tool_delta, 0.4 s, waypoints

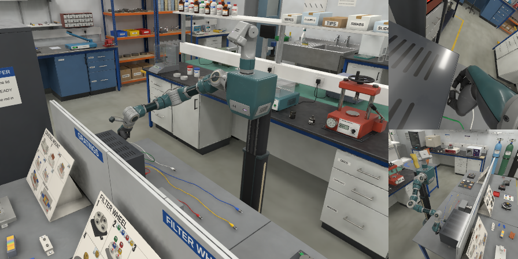R -417 839 1565, -4 97 -25, -52 19 83, 0, tips 18 35 107, 18 55 109, 7 45 62, -10 44 56, -22 42 50. Base. Camera 946, 0 42 91, 100 -1 0

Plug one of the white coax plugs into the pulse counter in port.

R509498501499502504501t503522486i505480485m500500500r500500499l500500499
